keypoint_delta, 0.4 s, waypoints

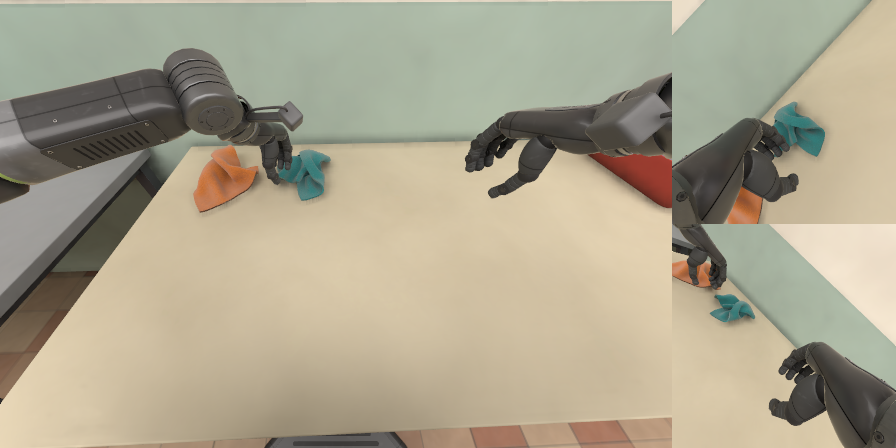R 234 214 287, -7 98 20, -31 -21 93, 38, tips 15 20 125, 21 73 125, 4 73 125, -13 74 122, -28 76 109. L -121 291 410, 1 100 5, -22 5 -97, 35, tips 15 -22 124, 21 -72 125, 4 -72 125, -12 -72 122, -27 -75 109. Base. Head 0 34. Camera 401, 0 75 66, 100 0 0

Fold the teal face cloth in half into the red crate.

R500500499501500497498498506t500500500i500500500r500500500l500500500 L537550546497497483495503493t500500500i500500500m500500500r500500500l500499500 B500500500 E500500
